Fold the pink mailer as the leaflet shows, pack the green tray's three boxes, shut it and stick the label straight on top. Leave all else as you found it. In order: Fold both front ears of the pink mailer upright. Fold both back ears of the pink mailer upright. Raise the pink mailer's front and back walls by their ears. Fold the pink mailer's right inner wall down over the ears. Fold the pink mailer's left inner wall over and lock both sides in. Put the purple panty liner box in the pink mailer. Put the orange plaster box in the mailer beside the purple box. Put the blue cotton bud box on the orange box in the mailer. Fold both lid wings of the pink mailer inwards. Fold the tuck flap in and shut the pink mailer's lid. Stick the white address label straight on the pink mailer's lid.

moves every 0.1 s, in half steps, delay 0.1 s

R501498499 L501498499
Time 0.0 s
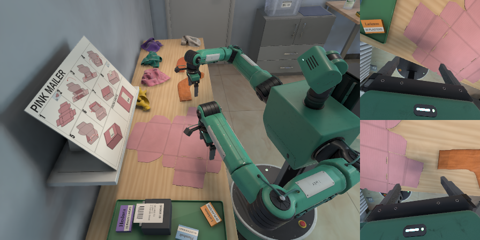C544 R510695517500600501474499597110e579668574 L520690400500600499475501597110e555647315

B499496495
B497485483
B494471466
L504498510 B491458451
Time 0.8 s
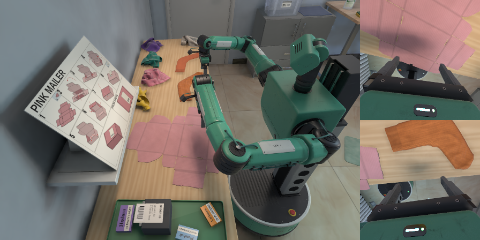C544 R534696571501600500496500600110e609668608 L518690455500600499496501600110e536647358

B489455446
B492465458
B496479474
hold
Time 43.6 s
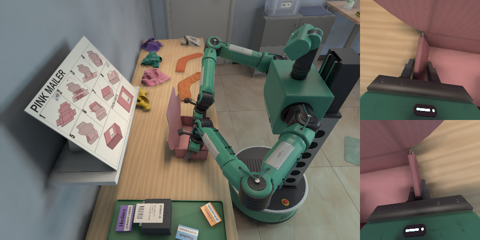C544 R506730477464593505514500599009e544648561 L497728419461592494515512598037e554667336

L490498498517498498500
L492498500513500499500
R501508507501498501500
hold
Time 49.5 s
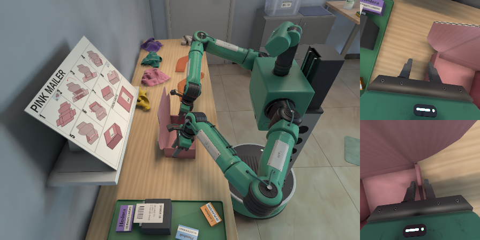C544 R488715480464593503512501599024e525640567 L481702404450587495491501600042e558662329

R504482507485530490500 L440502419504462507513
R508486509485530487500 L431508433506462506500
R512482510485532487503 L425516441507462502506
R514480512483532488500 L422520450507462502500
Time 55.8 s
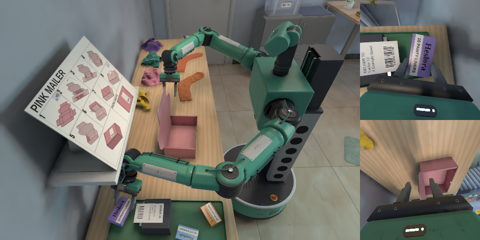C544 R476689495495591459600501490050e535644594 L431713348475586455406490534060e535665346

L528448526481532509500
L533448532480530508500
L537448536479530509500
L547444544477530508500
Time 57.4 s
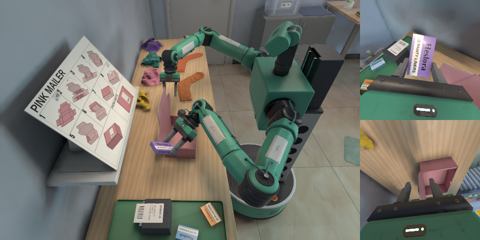C544 R477688496495591459600501490050e535644594 L479679396430555454454515588060e551652334

L553512599499514487500e445454558
L547522604500514486500e447426569
L541528604502516484500e453420578
L533540604505518482500e450452578
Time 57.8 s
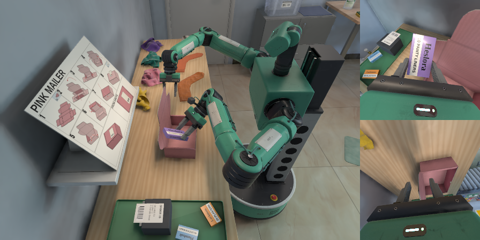C544 R477688495495591459600501490050e535644594 L491682417430560461466520592060e540641346

L524548601508518479500e446488571
L514558597509518478500e445514564
L507566592511520476500e449528557
L503574585513522473500e458542543
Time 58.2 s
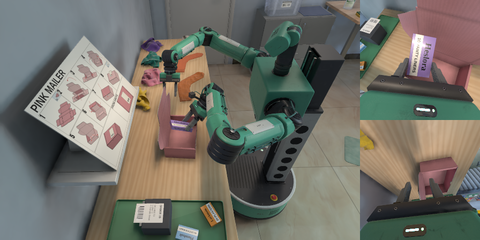C544 R477688496495591458600501490050e535644594 L496690436435570471479521596060e529636362

L498580576516520474500e465552530
L497584564518520472500e473570512
L496584548519518474500e482582495
L499584531519516474500e493574481
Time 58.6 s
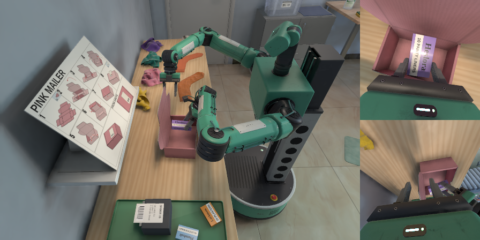C544 R477688496495591458600501490050e535644594 L496707454447584487497514599060e521646370

L500578517518512478500
L500564506510506488500
L501550501
L503528500
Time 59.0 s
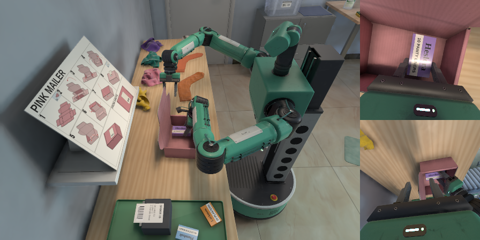C544 R477688496495591458600501490050e535644594 L496727460463593503509500600060e520660367

hold
hold
hold
hold
L500498500500500500509
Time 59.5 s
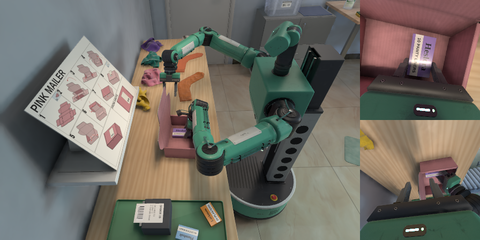C544 R477688496495591458600501490050e535644594 L496730460463593503509500600060e520662367

hold
hold
hold
L501492499
L504462493499504501500
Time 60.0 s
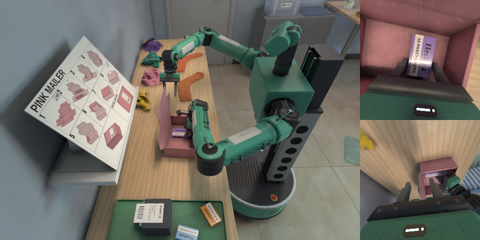C544 R477688496495591458600501490050e535644594 L496730460463593504509500600069e520662367

L508432479497506500500e518460478
L514430448496510498500e538460450
L519444418494514497500e560474418
L520456401494516497500e575488407
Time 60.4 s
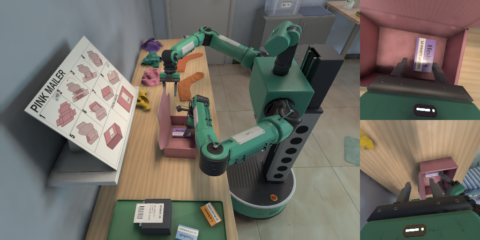C544 R477688496495591458600501490050e535644594 L497721457463593503513501599069e524656361

L520462399494516494500e582498409
L521468397494518494500e591502410
L523474396493520493500
L524480395493522493500
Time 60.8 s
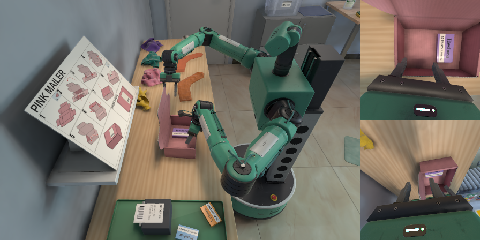C544 R477688496495591458600501490050e535644594 L501712436467594504525504597069e543654340

L523486393493524493500
L523494393492524491500
L523502393490526490500
L523510396492530488500
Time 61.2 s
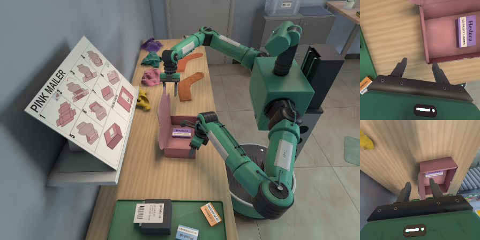C544 R477688496495591458600501490050e535644594 L505708412472596505541507591069e565659325

L524514397492532488500
L525518396492532488500
L528520396492532488500
L528522396492532488500
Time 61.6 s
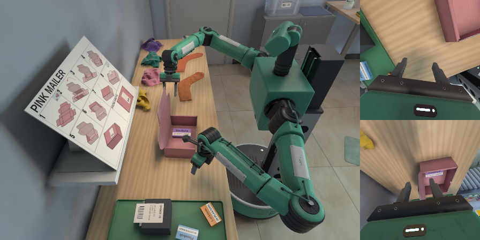C544 R477688495495591458600501490050e535644594 L510711386483598505563507577069e586666318

L528522396492530488500
L528522396492528488500
L527522397493528490500e551518499
L525522399493528490500e542518501
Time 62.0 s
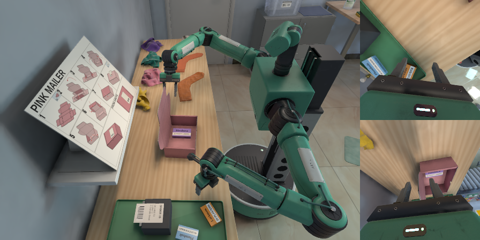C544 R477688495495591458600501490050e535644594 L516717363493600503580504560069e601670316

L524520406496524490500e534512501
L516512441497514494500e516504502
Le503500500
L501498501
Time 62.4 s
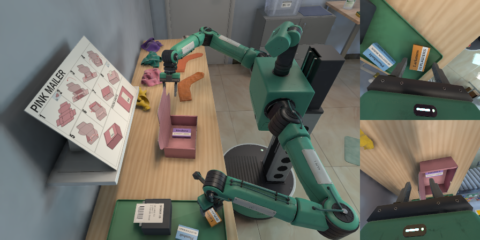C544 R477688495495591459600501490050e535644594 L521721344500600501589499546069e610673316

hold
hold
hold
L500496503
hold
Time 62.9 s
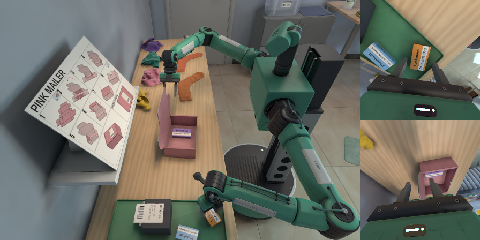C544 R477688495495591459600501490050e535644594 L521721344500600500589500546069e610673316

hold
hold
L501522501500502500497
L500546500500504500496
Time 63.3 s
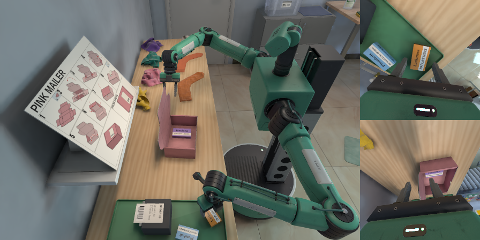C544 R477688496495591458600501490050e535644594 L520722344500600500589500546068e610673316

L500548500
L500536500499500501497
L501518501
L503506503500500500500
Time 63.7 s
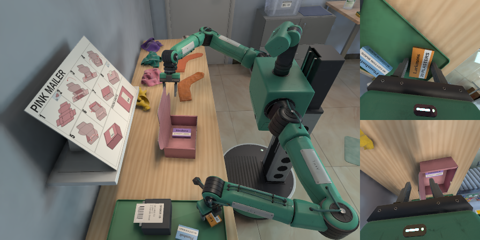C544 R477688495495591459600501490050e535644594 L520731344500600500589500545062e609672316

L503498500
L501496501500500500497
L501496501500500500496
hold
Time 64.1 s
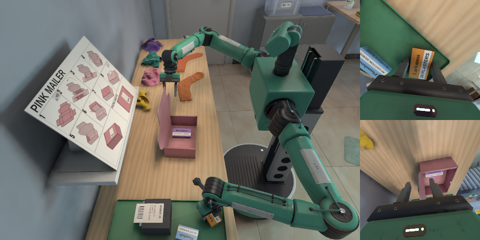C544 R477688495495591459600501490050e535644594 L520732344500600500589500545058e609672316

L501498501500500500497
hold
L501498501499500501497
hold
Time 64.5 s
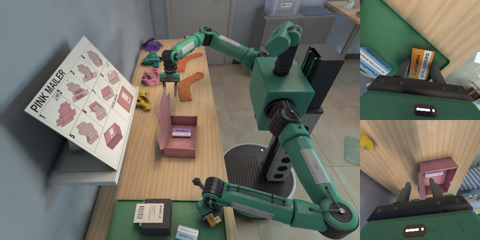C544 R477688496495591458600501490050e535644594 L520732344500600500589500545052e609672316

L503496500500500500497
hold
hold
L501494504
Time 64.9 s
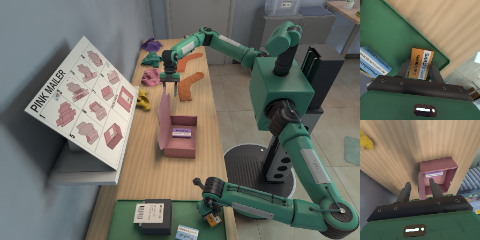C544 R477688496495591458600501490050e535644594 L520732344500600500589500545051e609672316

L498472516497498500500
L494448531
L484446562497494500500
L478460581497488500500
